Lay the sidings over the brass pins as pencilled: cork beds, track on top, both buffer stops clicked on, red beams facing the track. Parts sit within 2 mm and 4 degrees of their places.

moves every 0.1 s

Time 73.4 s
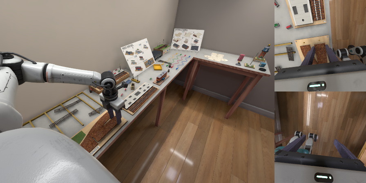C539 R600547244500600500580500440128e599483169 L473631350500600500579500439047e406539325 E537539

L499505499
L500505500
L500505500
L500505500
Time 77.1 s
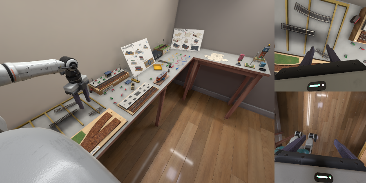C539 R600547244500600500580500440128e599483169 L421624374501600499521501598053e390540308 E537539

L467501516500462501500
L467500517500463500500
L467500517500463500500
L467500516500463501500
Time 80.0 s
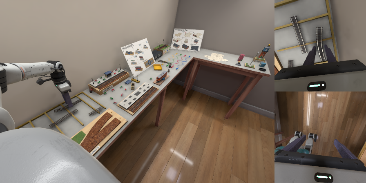C539 R600547244500600500580500440128e599483169 L390635382495600493426500567038e397542316 E537539

L500505500
L500503500
hold
hold
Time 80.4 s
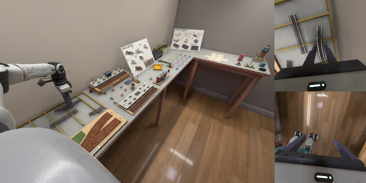C539 R600547244500600500580500440128e599483169 L390636382495600493426500567038e397542317 E537539

hold
hold
L500500500500500500486
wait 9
L500500500500500500494
hold
hold
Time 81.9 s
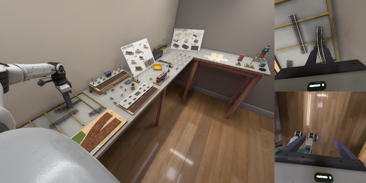C539 R600547244500600500580500440128e599483169 L390636382495600493426500567028e397542317 E537539

L500492500
L501484500500501500500
L503475497500504500500
L507471495500510500500
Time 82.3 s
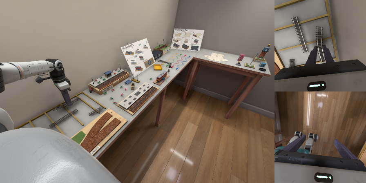C539 R600547244500600500580500440128e599483169 L390630382494600494428500569028e395541314 E537539

L515478490500521499500
L522490486500530499500
L526497484500535499500
L527499483500537499500
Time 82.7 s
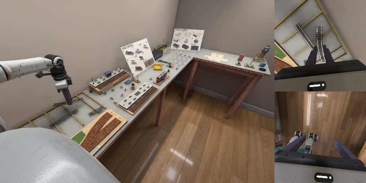C539 R600547244500600500580500440128e599483169 L399624377493600497461500592028e389539307 E537539

L528500483500538498500
L528500483500537498500e492500489
L528500483500537498500e493501490
L528500483499537499500e495501493
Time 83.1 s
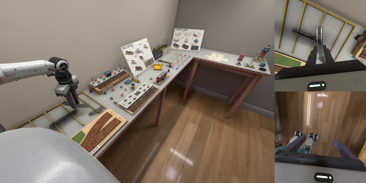C539 R600546244500600500580500440128e599483169 L411623369495600501518500598028e385538302 E537539

L528500482499537499500e496500494
L528501482499537499500e497499496
L528501482499538498500e498499498
L528500483499538498500e499500500
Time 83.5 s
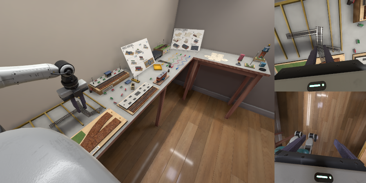C539 R600547244500600500580500440128e599483169 L424624362497600503568500573028e384538300 E537539

L528500483499537499500e500501500
L528500482499537499500
L528500481498537499500
L528500482498537500500
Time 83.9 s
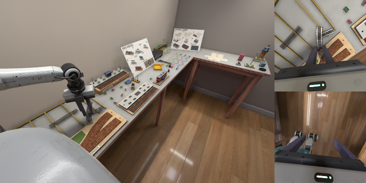C539 R600547244500600500580500440128e599483169 L436624354500600502597500525028e385538301 E537539

L528500482499538500500
L527501482499537500500
L523507485499531500500
L517513489499524499500
